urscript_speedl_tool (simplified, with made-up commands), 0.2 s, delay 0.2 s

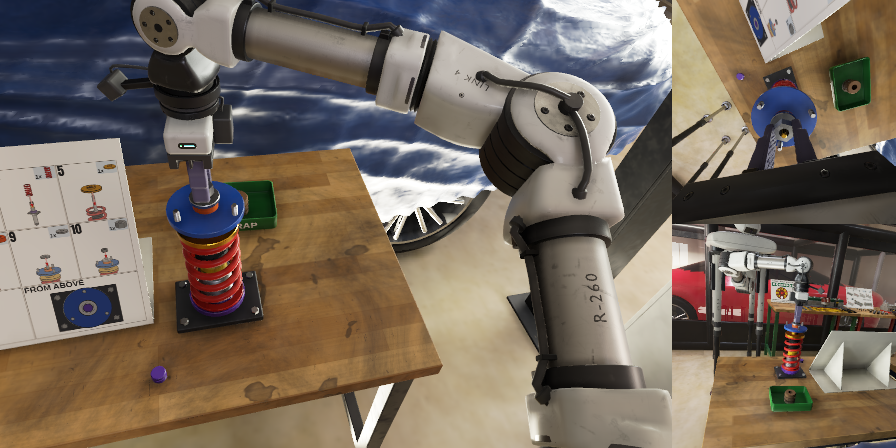R -133 431 461, 0 100 0, -12 0 99, 23. Camera 1446, 7 73 68, 99 -10 0

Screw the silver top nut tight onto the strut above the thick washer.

speedl(in_tool([0.000, 0.000, 0.000, -0.02, -0.01, 0.03]), a=5)
rq_move(175)
